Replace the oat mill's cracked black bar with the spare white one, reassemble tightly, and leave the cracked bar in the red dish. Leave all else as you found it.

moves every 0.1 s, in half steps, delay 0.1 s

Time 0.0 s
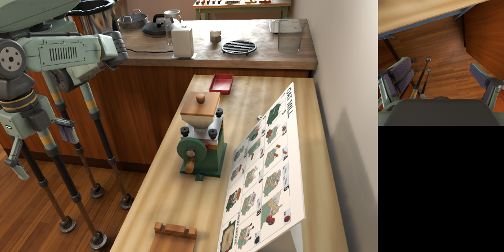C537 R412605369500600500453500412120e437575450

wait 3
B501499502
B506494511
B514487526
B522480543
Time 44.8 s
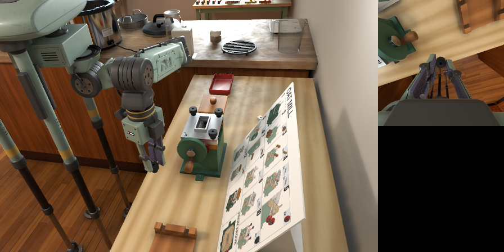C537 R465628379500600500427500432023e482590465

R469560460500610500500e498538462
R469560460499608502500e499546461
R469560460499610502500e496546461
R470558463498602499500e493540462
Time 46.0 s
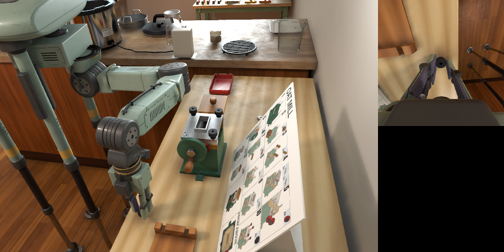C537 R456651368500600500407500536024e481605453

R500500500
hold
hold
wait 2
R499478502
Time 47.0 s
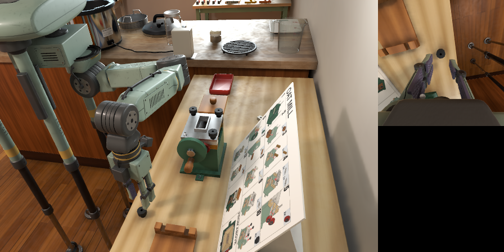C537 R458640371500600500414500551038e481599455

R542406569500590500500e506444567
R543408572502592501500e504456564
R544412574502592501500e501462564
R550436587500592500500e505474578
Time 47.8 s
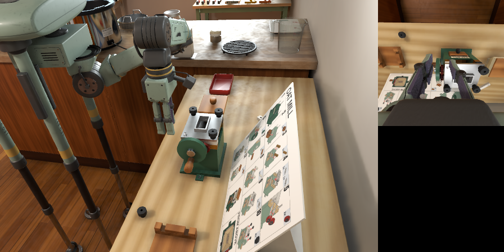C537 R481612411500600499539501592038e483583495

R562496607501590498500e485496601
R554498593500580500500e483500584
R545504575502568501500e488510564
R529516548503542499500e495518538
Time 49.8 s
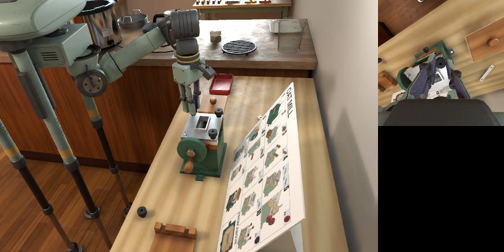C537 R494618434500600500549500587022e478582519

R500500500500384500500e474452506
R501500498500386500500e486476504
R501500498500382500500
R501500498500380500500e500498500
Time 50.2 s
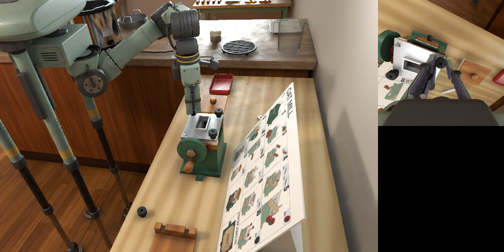C537 R494618434500600500465500594022e475576520

R501500498500382500500e506510497
R501500498500382500500e502502496
R501500498500384500500e501502498
R501500498500382500500e500500500
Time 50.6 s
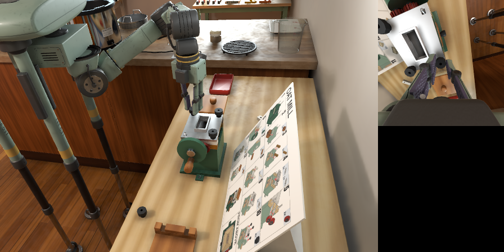C537 R494618433500600500406500534022e475577520

R503500499500384500500e501500498
R503500499500384500500e503502499
R503500499500384500500e498496499
R502500501500382500500e500502500
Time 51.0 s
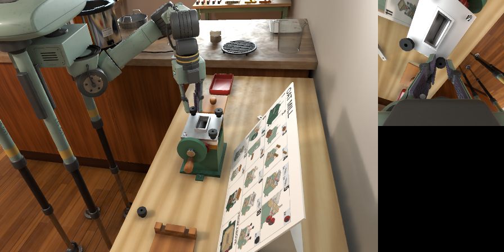C537 R494618433500600500413500450022e475576519

R502500501500382500500e497498501
R502500501500384500500e500500500
R502500501500382500500e500500500
R502500501500382500500e500498500
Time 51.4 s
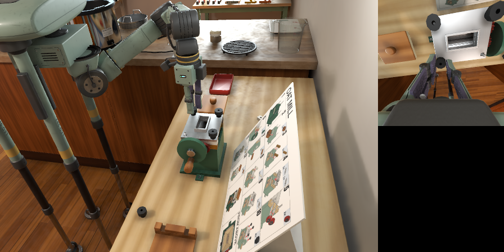C537 R494618433500600500483500402022e475576519

R502500501500382500500e504506500
R502500501500384500500e502502501
R499500502500382500500e499500502
R499500502500384500500e495492502
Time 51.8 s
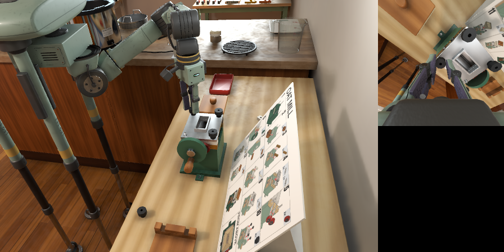C537 R494618433500600500564500423022e475576519

R499500502500384500500e495494502
R499500502500390500510
R499500502500430500508
R498500499500474500500
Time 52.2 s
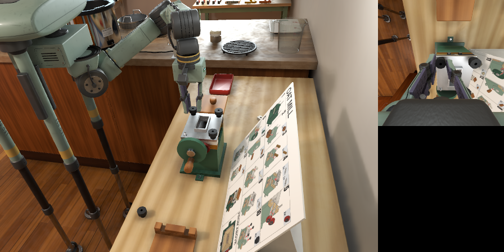C537 R494618434500600500598500483025e474575520

hold
R500500500
hold
hold
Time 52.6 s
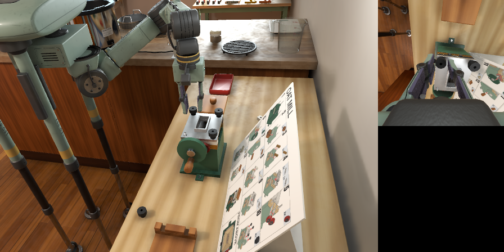C537 R494618433500600500599500487031e473573520

hold
R501500498500548500500
R500500500500596500500
R500500500500616500500e526546494
R500500500500618500500
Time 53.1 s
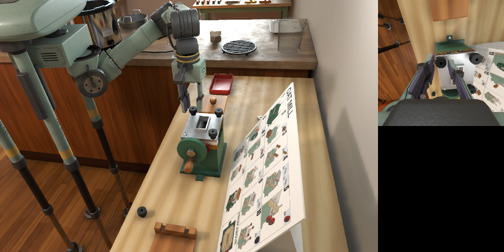C537 R494618433500600500589500454031e476578519

R500500500500616500500e518536492
R501502498500614500500e505510496
R500500500500618500500e503506499
R500500500500616500500e500498500
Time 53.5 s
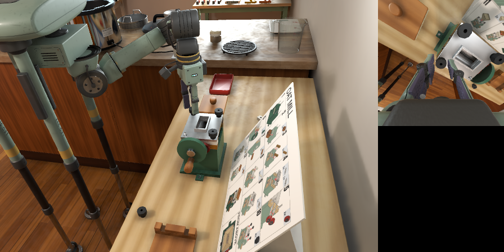C537 R494618433500600500511500401031e480585518

R500500500500616500500e497494501
R500500500500614500500e500500500
R500500500500618500500e501502498
R500500500500616500500e500500500
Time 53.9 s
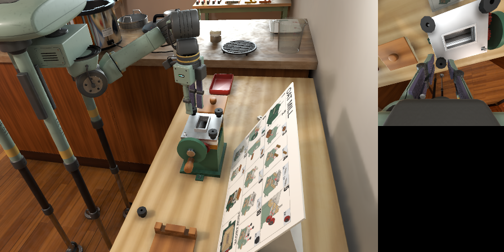C537 R494618433500600500439500420031e479585518

R500500500500618500500e497494501
R500500500500616500500e501500498
R500500500500616500500e500500500
R500500500500618500500e503506499
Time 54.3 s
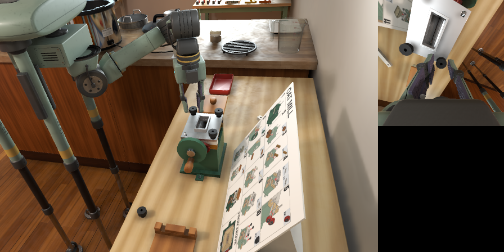C537 R494618433500600500400500505031e479585518

R500500500500618500500e498498504
R500500500500618500500e502504501
R500500500500616500500e499498502
R500500500500616500500e503506499
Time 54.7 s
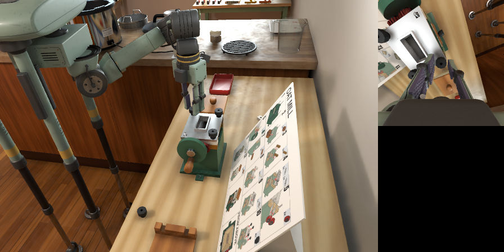C537 R494618434500600500432500573031e480585518

R500500500500616500500e499500502
R500500500500618500500e499498502
R500500500500616500500e497496501
R498500499500616500500e501502498
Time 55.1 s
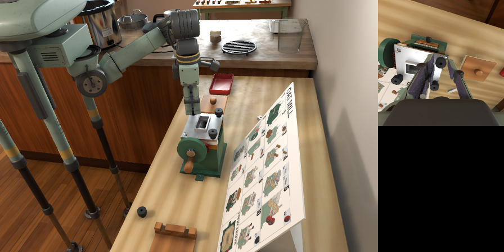C537 R494618434500600500512500599031e480585518

R500500500500616500500e500502500
R500500500500610500483e505510498
R500500500500568500500
hold
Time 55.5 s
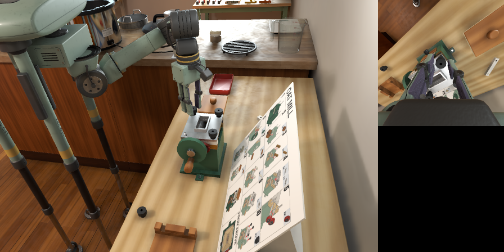C537 R494618433500600500586500552029e480587517

R500500500500504500500
hold
hold
hold
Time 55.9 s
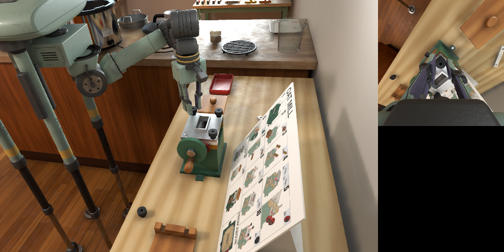C537 R494618433500600500588500547023e481587517

hold
hold
hold
R498500499499452502500e491482504
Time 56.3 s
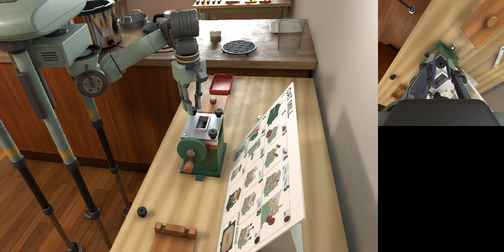C537 R494618433500600500588500548023e481587517

R498500499500404500500
R498500499500384500500e479458509
R500500500500384500500e475452509
R500500500500384500500
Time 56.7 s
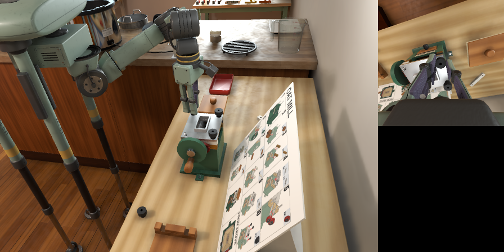C537 R494618434500600500539500592022e478581519

R501500498500382500500e490482501
R501500498500384500500e503502499
R501500498500382500500
R501500498500382500500e500500500
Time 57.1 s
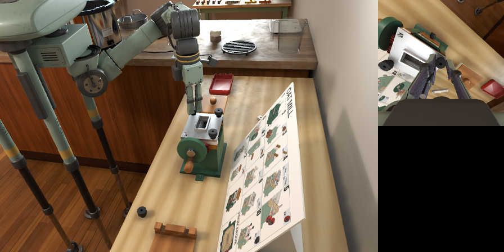C537 R494618434500600500446500584022e475576520

R501500498500382500500e501502498
R501500498500384500500e501502498
R501500498500382500500e503504499
R503500499500384500500e503504499
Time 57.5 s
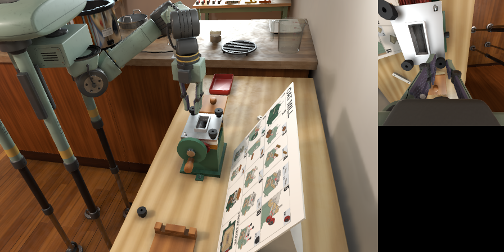C537 R494618433500600500401500512022e475576520

R503500499500384500500e503504499
R503500499500384500500e501502498
R502500501500384500500e498498499
R502500501500384500500e503504499
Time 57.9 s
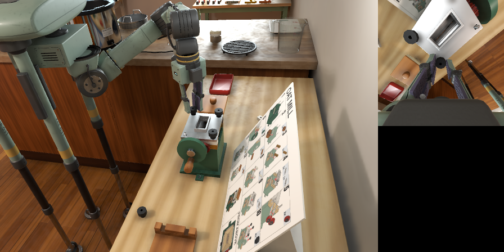C537 R494618433500600500420500440022e475576519

R502500501500384500500
R502500501500382500500e501500498
R502500501500384500500e501502498
R502500501500384500500e500500500
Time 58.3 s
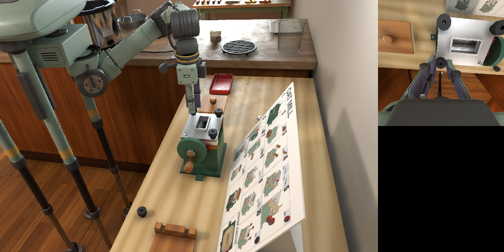C537 R494617433500600500493500400022e475576519

R500500500500382500500e504506500
R499500502500382500500e502502501
R499500502500384500500e500500500
R499500502500384500500
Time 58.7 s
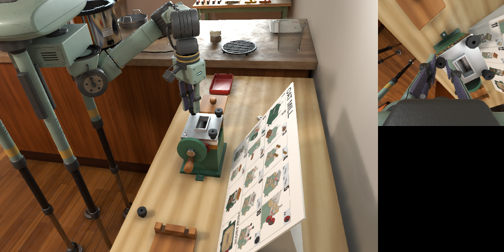C537 R494617433500600500572500430022e475576519

R499500502500390500510
R500500500500432500508
R500498500500474500500
R500500500
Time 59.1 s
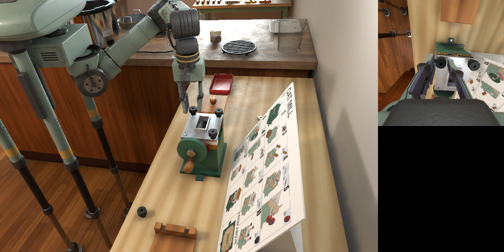C537 R494617433500600500599500486031e473572520

R500500500500500500500
hold
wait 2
R500500500500548500500
R500500500500596500500e522540498
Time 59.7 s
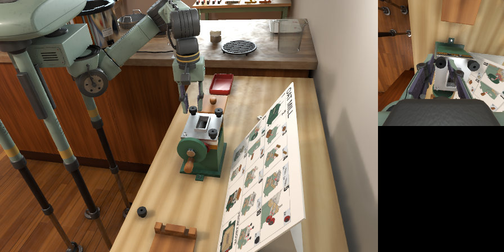C537 R494617433500600500598500483031e474574520

R500502500500614500500
R500500500500616500500e524544493
R500500500500618500500
R500500500500618500500e513524493
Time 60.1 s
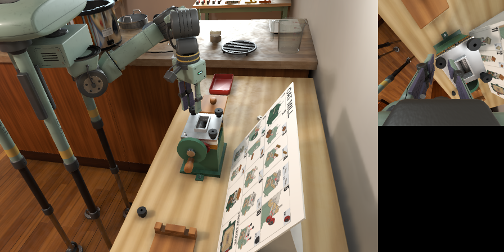C537 R494617433500600500561500421031e478581519

R500502500502616501500e504508497
R500500500500616500500e498496499
R498500499500614500500e501502498
R500500500500616500500e497494501
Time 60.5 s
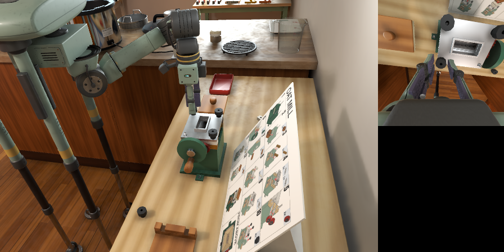C537 R494617433500600500469500405031e480585518

R500500500500618500500e503504499
R500500500500616500500e500500500
R500500500500616500500e500502500
R500500500500618500500e497494501
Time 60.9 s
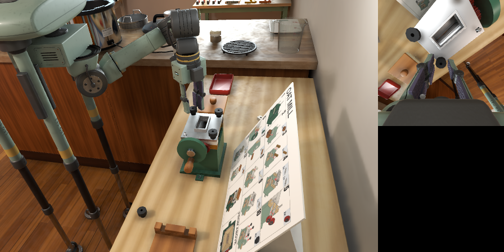C537 R494617433500600500412500453031e480585518

R500500500500616500500e503504499
R500500500500614500500e500500500
R500500500500618500500e497496501
R500500500500616500500e499498502
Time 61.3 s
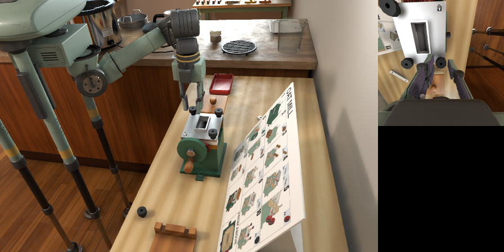C537 R494617433500600500407500538031e480585518

R500500500500616500500e500500500
R500500500500616500500e500502500
R500500500500616500500e496494503
R500498500500616500500e502502501
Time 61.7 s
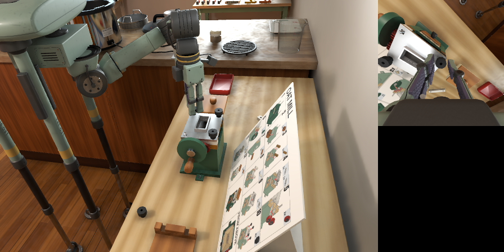C537 R494617433500600500469500595031e480585518

R500500500500616500500e502504501
R500502500500616500500e503508499
R500500500500616500500e499500502
R500498500500608500483e500500500
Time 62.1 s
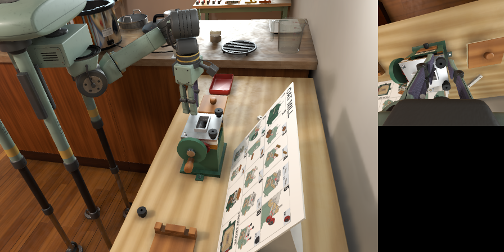C537 R494617433500600500561500579031e480585518

R500500500500568500500
R500502500500524500500
hold
hold
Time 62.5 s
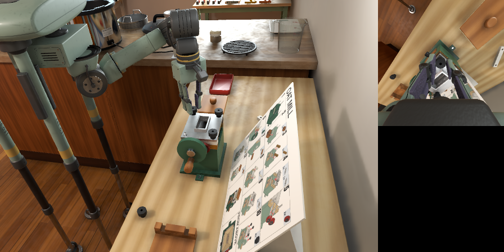C537 R494617434500600500588500547023e480586518

hold
hold
hold
hold
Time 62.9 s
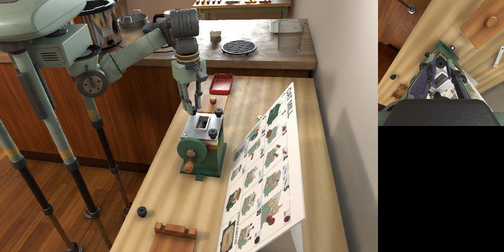C537 R494617434500600500588499547023e480586517

hold
R498500499499452502500e491480504
R498500499499402502500
R498500499500384500500e477456508
R500500500500382500500
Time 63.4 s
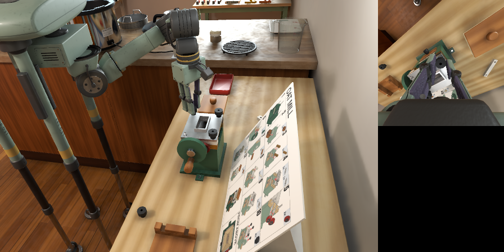C537 R494617434500600500567500574022e478582518

R501500498500384500500e489478503
R501500498500384500500e495490502
R501500498500384500500e497496501
R501500498500384500500e500502500
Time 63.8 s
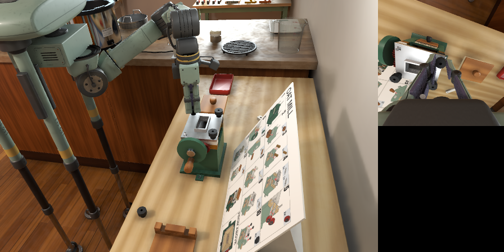C537 R494617434500600500475500597022e475576519

R501500498500384500500e497496501
R501500498500384500500e502502501
R501498498500384500500e500498500
R503498499500386500500e500500500
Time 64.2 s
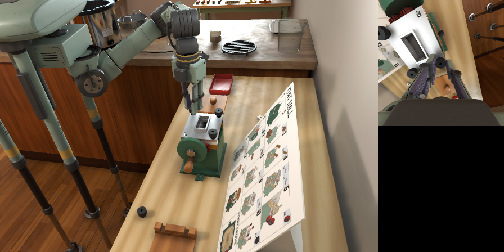C537 R494617433500600500410500544022e475576519

R503498499500382500500e500500500
R503498499500382500500e500500500
R502498501500382500500e503504499
R502498501500384500500e501502498
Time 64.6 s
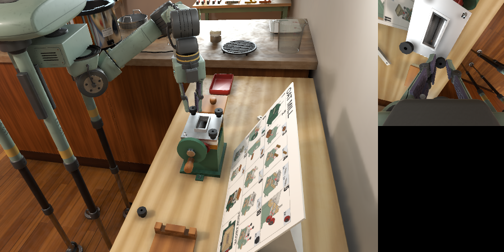C537 R494617433500600500408500460022e475576519

R502498501500382500500e500498496
R502498501500384500500e501500498
R502498501500384500500e498494499
R502498501500382500500e501500498
